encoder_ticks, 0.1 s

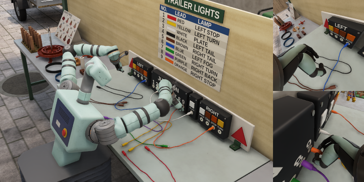R joints 117 35 -91 67 -139 102 -48, 725 -81 851, 51 29 -81, 0 -94 -33, 2, tips 14 28 90, 16 47 91, 6 38 52. L joints 146 92 -105 117 -128 114 -79, 539 313 992, 33 -30 -90, -16 -95 26, 12, tips 15 -22 90, 14 -57 91, 5 -37 62. Torso joints 98. Base. Camera -392 -1303 1918, 47 73 -50, 84 -54 0
3377,2447,1016,2810,472,3209,1503,2,14,28,90,16,47,91,6,38,52,3706,3096,856,3378,586,3346,1155,12,15,-22,90,14,-57,91,5,-37,62,98,0,0,2048

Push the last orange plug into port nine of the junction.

3375,2431,1017,2773,476,3199,1485,0,18,45,81,19,31,80,6,38,52,3703,3094,855,3374,587,3343,1155,12,15,-22,90,14,-56,91,5,-37,63,98,0,0,2048
